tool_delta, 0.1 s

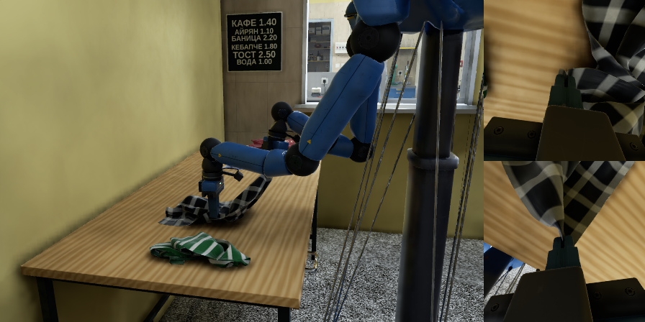R 96 395 1396, -19 98 0, -54 -10 83, 3. L -103 496 1246, 0 100 1, 23 -1 97, 3. Base. Camera 1359, 0 25 97, 100 2 0

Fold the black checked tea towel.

R504502480500500500497 L500500480500500500502 B500500500
